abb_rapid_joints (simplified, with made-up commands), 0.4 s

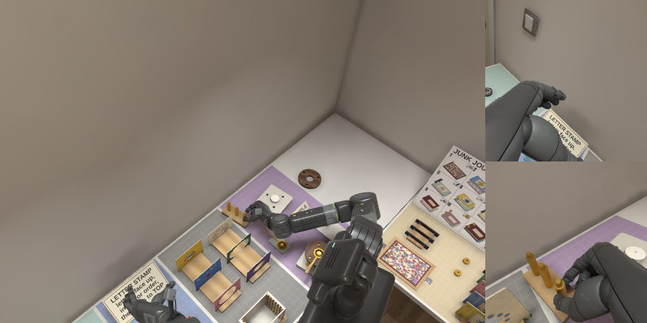R joints 5 55 -37 111 -10 -64 143, 451 -360 854, 64 24 -73, 36 -93 0, 4, tips 15 32 124, 16 58 126, 6 44 74, -10 41 66, -21 39 59. L joints 41 35 -17 134 35 -96 103, 470 160 1199, 46 -69 -55, -79 -60 9, 96, tips 15 12 123, 21 -106 124, 4 -106 125, -13 -107 122, -28 -104 102. Torso joints 377. Base. Camera 40 435 2336, 30 -55 -78, -87 -49 1
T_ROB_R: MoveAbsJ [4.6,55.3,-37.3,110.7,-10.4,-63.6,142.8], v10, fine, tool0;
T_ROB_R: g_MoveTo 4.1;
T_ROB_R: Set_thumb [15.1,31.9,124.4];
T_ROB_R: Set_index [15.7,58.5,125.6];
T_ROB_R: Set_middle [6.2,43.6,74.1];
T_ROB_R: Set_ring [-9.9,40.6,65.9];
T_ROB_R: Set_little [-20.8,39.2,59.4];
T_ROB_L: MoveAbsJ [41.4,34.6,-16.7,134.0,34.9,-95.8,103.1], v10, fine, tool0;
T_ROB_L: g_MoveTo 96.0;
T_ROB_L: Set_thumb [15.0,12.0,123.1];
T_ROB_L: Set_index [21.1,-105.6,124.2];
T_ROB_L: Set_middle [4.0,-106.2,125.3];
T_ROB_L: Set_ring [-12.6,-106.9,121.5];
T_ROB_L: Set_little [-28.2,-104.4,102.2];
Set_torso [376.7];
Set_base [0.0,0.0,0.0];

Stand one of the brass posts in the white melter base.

T_ROB_R: MoveAbsJ [4.8,57.9,-35.6,114.4,-7.1,-65.7,141.4], v80, fine, tool0;
T_ROB_R: g_MoveTo 0.0;
T_ROB_R: Set_thumb [16.1,45.9,120.4];
T_ROB_R: Set_index [17.7,46.5,121.6];
T_ROB_R: Set_middle [6.2,43.7,69.0];
T_ROB_R: Set_ring [-9.8,40.5,60.7];
T_ROB_R: Set_little [-20.0,39.2,55.2];
